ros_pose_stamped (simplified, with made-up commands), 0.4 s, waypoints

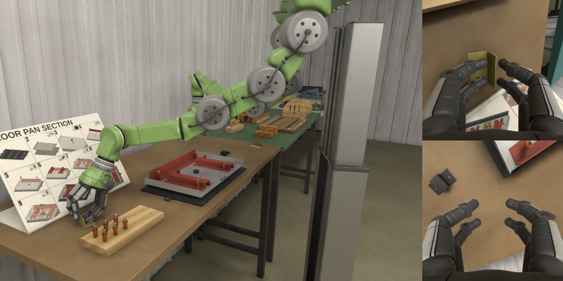R 464 -335 970, 0 0 -100, 78 62 0, 42, tips 19 -29 147, 18 29 146, -18 29 147, -18 -29 147. L 699 351 876, 33 38 -87, 57 65 50, 16, tips 19 16 146, 18 -16 146, -18 -16 146, -18 16 146. Base. Camera 212 1151 1352, 12 -96 -27, -99 -13 2
right_pose: {position: {x: 0.4642, y: -0.3347, z: 0.9700}, orientation: {x: 0.433, y: 0.901, z: -0.001, w: 0.001}}
right_gripper: {position: 0.0421}
right_thumb: {thumb_x: 0.0187, thumb_y: -0.0291, thumb_z: 0.1469}
right_index: {index_x: 0.0184, index_y: 0.0290, index_z: 0.1463}
right_middle: {middle_x: -0.0184, middle_y: 0.0291, middle_z: 0.1468}
right_ring: {ring_x: -0.0184, ring_y: -0.0290, ring_z: 0.1466}
left_pose: {position: {x: 0.6987, y: 0.3506, z: 0.8764}, orientation: {x: 0.337, y: 0.905, z: 0.244, w: 0.090}}
left_gripper: {position: 0.0159}
left_thumb: {thumb_x: 0.0186, thumb_y: 0.0162, thumb_z: 0.1462}
left_index: {index_x: 0.0184, index_y: -0.0157, index_z: 0.1465}
left_middle: {middle_x: -0.0184, middle_y: -0.0156, middle_z: 0.1464}
left_ring: {ring_x: -0.0184, ring_y: 0.0155, ring_z: 0.1462}
base: {forward: 0.0000, left: 0.0000, turn_left: 0.000}

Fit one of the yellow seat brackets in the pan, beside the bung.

right_pose: {position: {x: 0.4638, y: -0.3350, z: 0.9697}, orientation: {x: 0.433, y: 0.901, z: -0.001, w: 0.000}}
right_gripper: {position: 0.0414}
right_index: {index_x: 0.0184, index_y: 0.0289, index_z: 0.1462}
right_middle: {middle_x: -0.0184, middle_y: 0.0290, middle_z: 0.1467}
right_ring: {ring_x: -0.0184, ring_y: -0.0294, ring_z: 0.1465}
left_pose: {position: {x: 0.6989, y: 0.3505, z: 0.8766}, orientation: {x: 0.337, y: 0.905, z: 0.243, w: 0.090}}
left_gripper: {position: 0.0033}
left_thumb: {thumb_x: 0.0186, thumb_y: 0.0097, thumb_z: 0.1462}
left_index: {index_x: 0.0184, index_y: -0.0082, index_z: 0.1465}
left_middle: {middle_x: -0.0184, middle_y: -0.0081, middle_z: 0.1465}
left_ring: {ring_x: -0.0184, ring_y: 0.0094, ring_z: 0.1462}
base: {forward: 0.0002, left: -0.0004, turn_left: 0.001}
